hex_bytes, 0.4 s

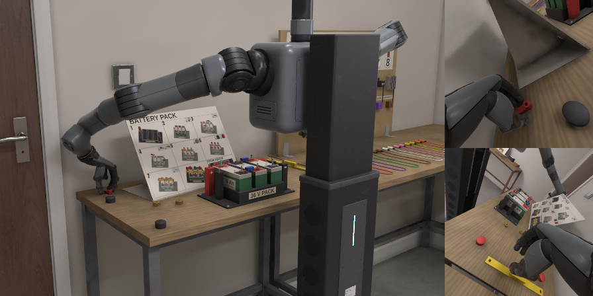R 347 386 1996, 0 100 1, -80 1 -60, 26, tips 16 26 123, 25 68 124, 6 68 125, -13 41 66. L -406 522 1695, 0 100 1, -58 1 -82, 27, tips 17 -25 124, 25 -68 125, 6 -69 124, -13 -40 67. Base. Camera 538, 0 22 98, 100 0 0

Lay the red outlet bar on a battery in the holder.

800800800800800800BC38008008008008008008008008008008008008038077F9800800800D7B8007B47FA7FF85C80080085F8008008008007FF800802
